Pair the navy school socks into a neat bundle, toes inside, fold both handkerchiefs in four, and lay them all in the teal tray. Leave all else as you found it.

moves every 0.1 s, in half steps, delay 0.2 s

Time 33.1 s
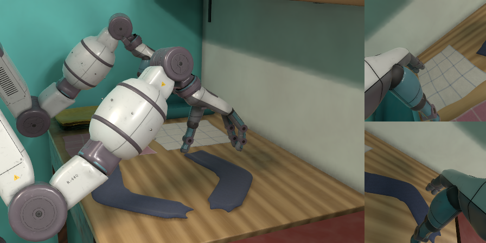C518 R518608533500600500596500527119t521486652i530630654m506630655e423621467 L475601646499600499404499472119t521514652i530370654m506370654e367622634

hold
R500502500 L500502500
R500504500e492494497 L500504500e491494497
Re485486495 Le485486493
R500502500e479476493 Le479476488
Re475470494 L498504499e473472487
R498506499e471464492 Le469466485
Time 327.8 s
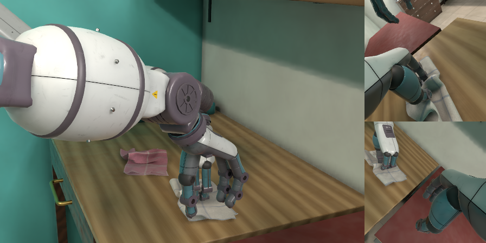C518 R511603447500600500579500562062t521517654i530599655m506599654e415515353 L507635513499600501478499597009t521461654i529427655m506437654e407576592

Li500506500
Li500507499
Li500508499
Lt501491498i500508497m500503498
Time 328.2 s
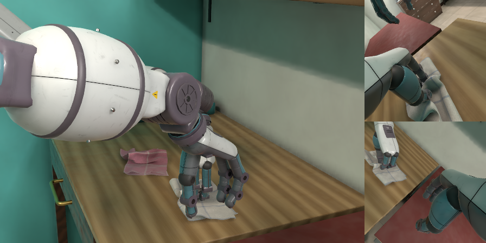C518 R511603447500600500579500562062t521517654i530599655m506599654e415515353 L507635513499600500478500598005t521461653i529432656m506440655e408576592

Lt502477493i500514493m501507496
L499506502t504465486i499520489m501510494
L498498499t504465485i498521489m501511494
L498484499
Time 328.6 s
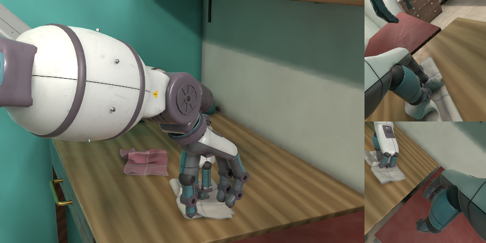C518 R512603447500600500579500562062t521517654i530599655m506599654e415515353 L507635514500600501478499597000t522457652i530438654m506441654e407576592

L500464500i498522489e506488515
L501438498t504466486e511480518
L498420499i498523489e514476522
L498426499
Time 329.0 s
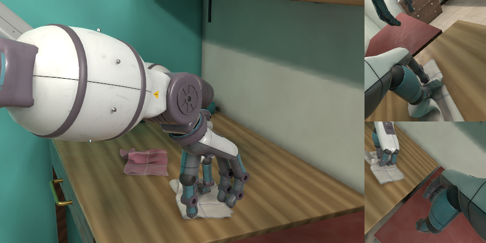C518 R512603447500600500579500562062t521517654i530599655m506599654e415515353 L507630513500600501478499597000t522456652i530438654m504443653e408576593

L500460500t505466485i499525488
hold
hold
hold
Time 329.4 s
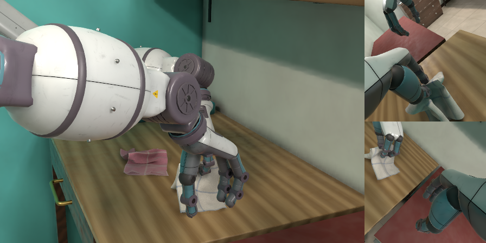C518 R512603447500600500579500562062t521517654i530599655m506599654e415515353 L507619513500600501478499597000t521456652i529437654m504443653e410572597

hold
hold
hold
hold
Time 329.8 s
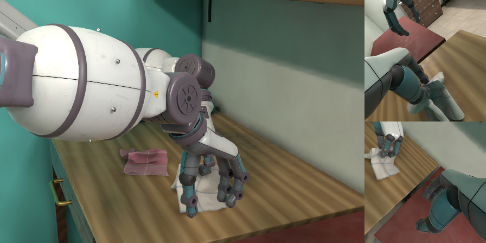C518 R512603447500600500579500562062t521517654i530599655m506599654e415515353 L507619513499600501478499597000t521456652i530437654m504443653e410572597

hold
L497468501502486494500
L496434505503470491500
L494412513505462487500
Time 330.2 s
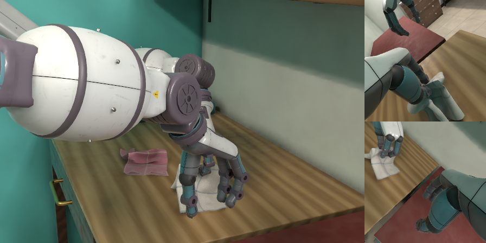C518 R512603447500600500579500562062t521517654i530599655m506599654e415515353 L507619513499600501477499597000t521456652i530437654m504443653e410572597

L491418520505462487500t505465485
L488426528505462487500
L490432535506464489500
L494458525504476493500
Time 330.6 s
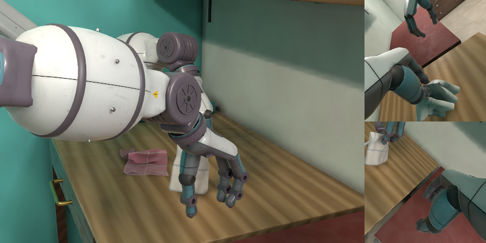C518 R511603447500600500579500562062t521517654i530599655m506599654e415515353 L506602516508600505453499588000t521455652i530437654m504443653e407572604

L497482509i499525488
R500502500
hold
Li499525488
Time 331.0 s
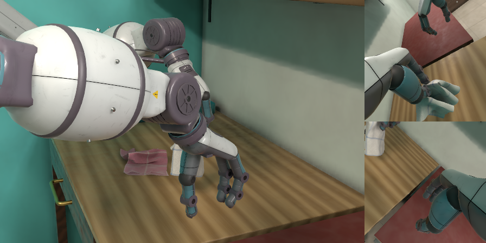C518 R512603447500600500579500562062t521517654i530599655m506599654e415515353 L505595521511599509441499581000t521455652i529437655m504443653e404572608

hold
hold
hold
Lt505464484i498525488
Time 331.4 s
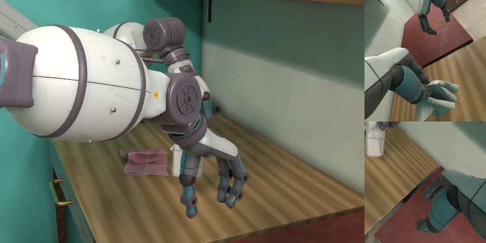C518 R512603447500600500579500562062t521517654i530599655m506599654e415516353 L505595520511599509441499581000t521456653i530438655m504443653e404572608

hold
hold
hold
hold
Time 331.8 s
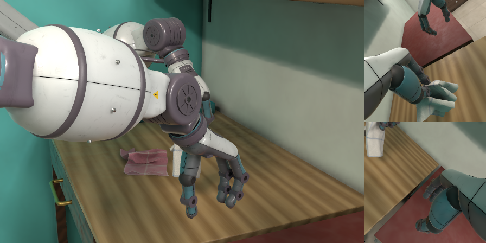C518 R512604447500600500579500562062t521517654i530599655m506599654e415516353 L505595520511599509442499581000t521456653i531438655m504443653e404572608

hold
hold
hold
hold
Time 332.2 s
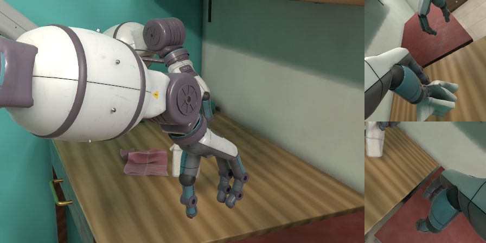C518 R512604447500600500579500562062t521517654i530599655m506599654e415516353 L505595520511599509442499581000t521456653i531438655m504443653e404572608

hold
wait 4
L495496547498490499500
L489490594497480497500
L486486628495474496500
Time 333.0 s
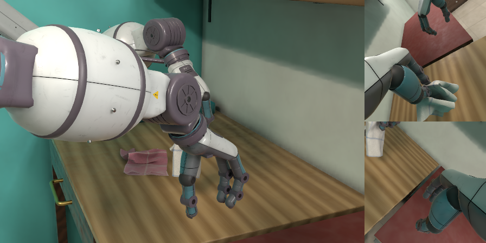C518 R512604447500600500579500562062t521517654i530599655m506599654e415516353 L505595520511599509442499581000t521456653i531438655m504443653e404572608

L485486626495476496500
L485490624497476497500
L487492620497476497500
L487492618497474497500
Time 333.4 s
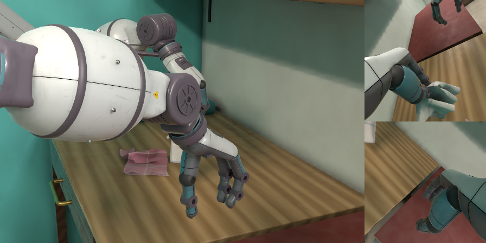C518 R512603448500600500579500562062t521517654i530599655m506599654e415515353 L503592541512599508430503571000t521456653i531438655m504443653e393573620

L489492621496474499500
L486494622496474499500
L487496625497476497500
L486498622497476497500
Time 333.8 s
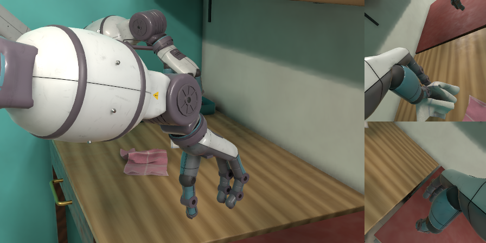C518 R512604447500600500579500562062t521517654i530599655m506599654e415515353 L501591565512599507419506558000t521456653i531438655m504443653e380572632

L487498620499476497500
L487498620499474497500
L487500620497474497500
L488500623497474497500
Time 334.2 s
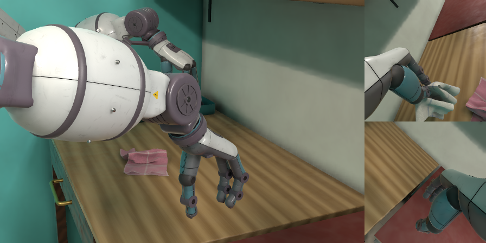C518 R512603447500600500579500562062t521517654i530599655m506599654e415515353 L498590590513599507410509543000t521456653i531438655m504443653e368570642

L488502623497476497500
L488502623497476497500
L487504612497476497500
L492502573499484497500
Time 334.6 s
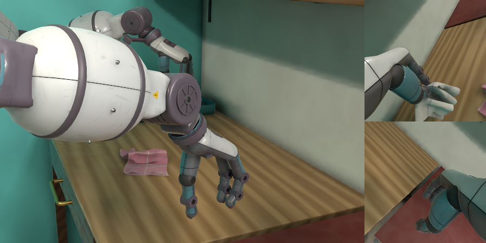C518 R512604447500600500579500562062t521517654i530599655m506599654e415515353 L495590614514599507404512527000t521456653i531439655m504443653e357567649

L497502528
hold
hold
hold
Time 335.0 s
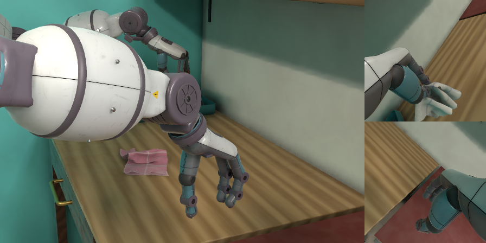C518 R511603447500600500579500562062t521517654i530599655m506599654e415516353 L494591630515599506402514516000t521456653i531439655m504443653e351565652

hold
hold
hold
Le502508494
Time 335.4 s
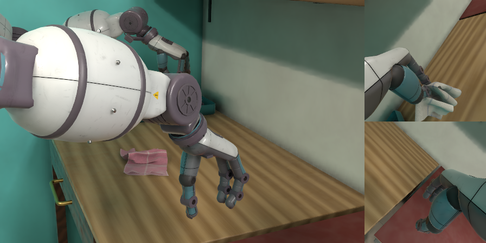C518 R512604447500600500579500562062t521517654i530599655m506599654e415516353 L494591630515599507402513516000t521456653i531439655m504443653e351565652

Le506528475
L500500500e508548456
Le512556445
Le516556442
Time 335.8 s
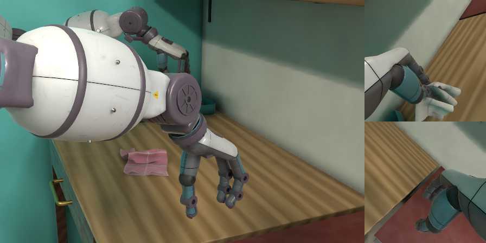C518 R512604447500600500579500562062t521517654i530599655m506599654e415516353 L494591630515599507402514516000t521456653i531439655m504443653e352567650

Le518554441
Le521552438
L500500500e524550434
Le528546431
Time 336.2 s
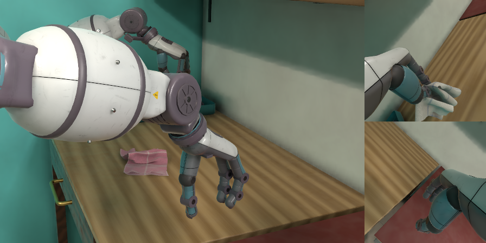C518 R512604447500600500579500562062t521517654i530599655m506599654e415516353 L494590630515599506402514516000t521456653i531439655m504443653e354578639

Le528542429
L500500500502498501500e531540428
Le531534434
hold
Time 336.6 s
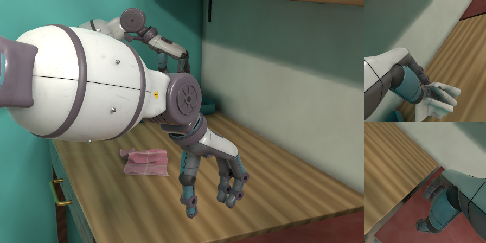C518 R512603447500600500579500562062t521517654i530599655m506599654e415515353 L494590630515599506402514516000t521456653i531439655m504443653e359588625

hold
hold
hold
hold
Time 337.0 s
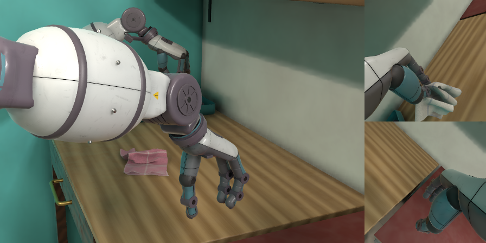C518 R512604447500600500579500562062t521517654i530599655m506599654e415516353 L494590630515599507402514516000t521456653i531439655m504443653e363592617

hold
hold
hold
hold
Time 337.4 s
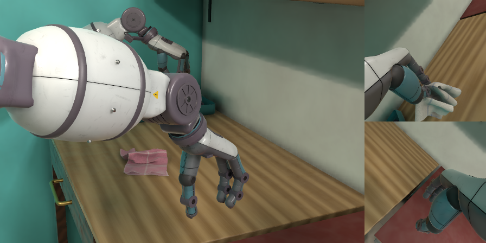C518 R512604447500600500579500562062t521517654i530599655m506599654e415516353 L494590630515599507402513516000t521456653i531439655m504443653e363592617

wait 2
L510498546501492496500
L520496591500484494500e511488512
L524494622499478491500
L522498622499478491500
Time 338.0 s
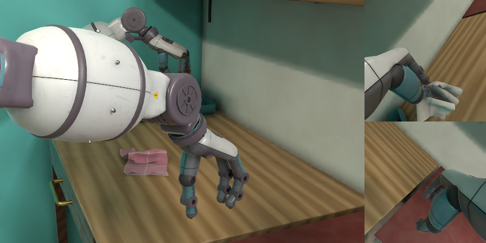C518 R512604447500600500579500562062t521517654i530599655m506599654e415516353 L495590635516598508402515513000t521456653i531439655m504443653e363592618

L520500623501478490500
L516498622501478490500
L512498620501476490500
L509502623501476490500
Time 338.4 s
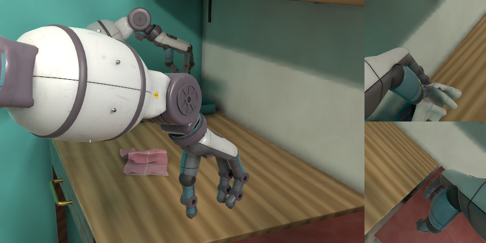C518 R512604447500600500579500562062t521517654i530599655m506599654e415516353 L500590659520598509402520498000t521456653i531439655m504443653e366588622

L505506622501478490500e512484515
L501508623501478490500
L495510621502476488500
L489512621502476488500
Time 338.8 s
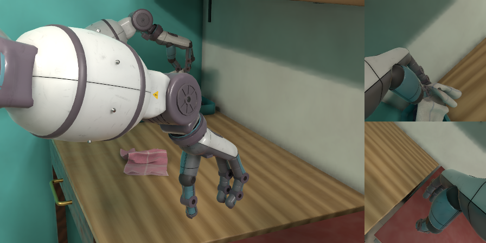C518 R512604447500600500579500562062t521517654i530599655m506599654e415516353 L501590683524596512405526483000t521456653i531439655m504443653e368583626

L478520619501478490500
L473524611501478490500
L467540567504486489500
L464558517506494487500
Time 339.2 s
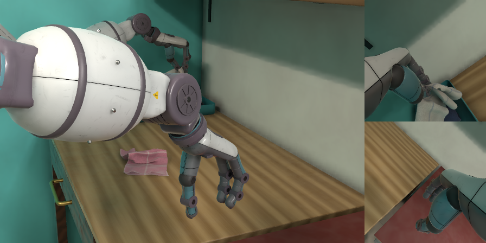C518 R512604447500600500579500562062t521517654i530599655m506599654e415516353 L499593707528595516410532469000t520456653i531439655m504443653e370580630

L462568487506498487500
L460564482506498487500e448548461
L458562481506500487500e446546460
L455562483506500487500
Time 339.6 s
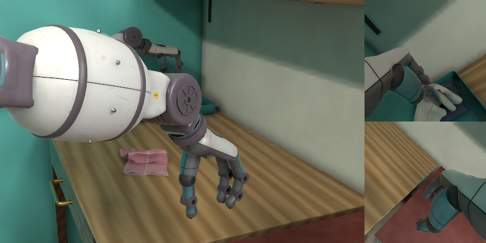C518 R512604447500600500579500562062t521517654i530599655m506599654e415516353 L492604712535592520415540466000t520456653i531439655m504443653e362584629

L453564482504500489500
L452558479504500489500
L448554478505500487500
L446554478505500487500
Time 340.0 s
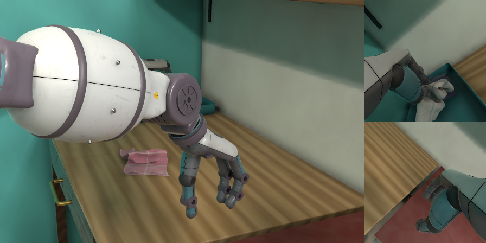C518 R512604447500600500579500562062t521517654i530599655m506599654e415516353 L483616708542588523419548467000t520456653i531439655m504443653e351593621

L444550479505500487500
L442544478504500489500
L437538474504502489500
L439530475504502489500e417506489
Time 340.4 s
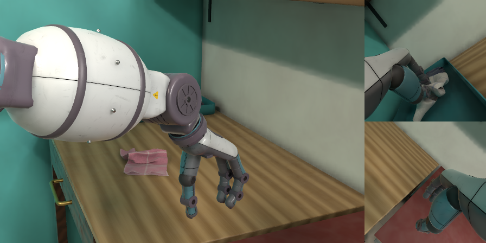C518 R512604447500600500579500562062t521517654i530599655m506599654e415516353 L472625704550583526423556469000t520456653i531438655m504443653e337598616

L457518483e444502491
L484508492501500496500e478500497
hold
hold
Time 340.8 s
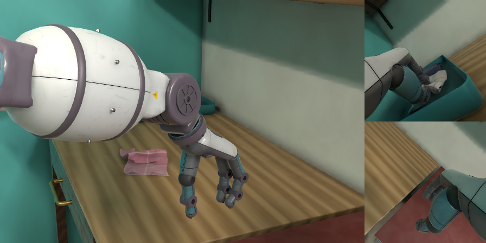C518 R511603447500600500579500562062t521517654i530599655m506599654e415516353 L462630700555579528427561471000t520456653i531438655m504443653e322599614

hold
hold
hold
L500498500
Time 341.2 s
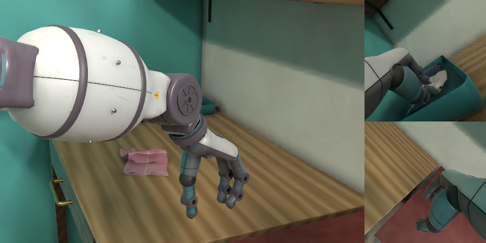C518 R512604447500600500579500562062t521517654i530599655m506599654e415516353 L463631700555579528427562471000t520456653i531438655m504443653e321599614

hold
hold
hold
hold
hold
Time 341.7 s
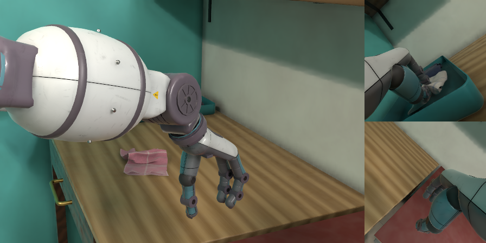C518 R512604447500600500579500562062t521517654i530599655m506599654e415516353 L463630700555579528427562471000t520456653i531438655m504443653e321599614

hold
L495500496499500504500
L491500495497500508500t505465485m503508495
L491500497496500511500t504474490i498515493m502502497
L494498498495500513500t502493497i499496499m500488500
L496496499493500515500t501507500i499486500m499486500
L496496499493500515500t501511501i500484500m500483501
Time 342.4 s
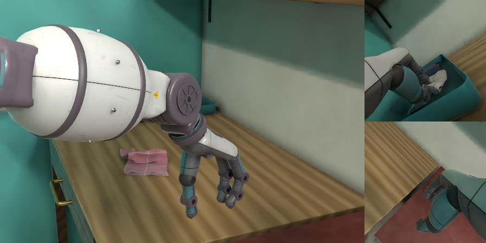C518 R512604447500600500579500562062t521517654i530599655m506599654e415516353 L461630699552581527424558470000t520456653i530438655m507441653e322600612

L496496501495500515500t501512502i500484500m500487501
L496498499495500515500t500505501i500493500m500493501
L496496499495500515500
L496496499493500515500i500501500
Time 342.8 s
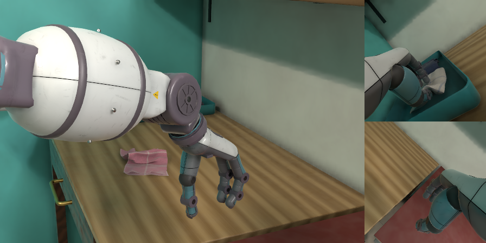C518 R512604447500600500579500562062t521517654i530599655m506599654e415516353 L460630699544587523419549468022t521464653i530421654m506422654e325601612

L494496498490500522500
L491496497487498532500e531488521
L489496496485498537500e537484529
L489496496485500537500e535480535
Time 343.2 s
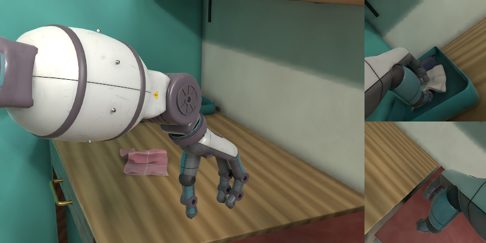C518 R512604447500600500579500562062t521517654i530599655m506599654e415516353 L459630698533592519414538466025t521465653i530420654m506420654e328600613

L492498497492500525500e522484529
L498496499496500511500
hold
hold
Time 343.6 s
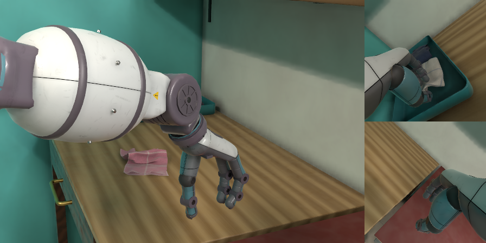C518 R512604447500600500579500562062t521517654i530599655m506599654e415516353 L456629697512599511408515463025t521465653i530420654m506420654e334596619

hold
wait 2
L500502500
hold
hold
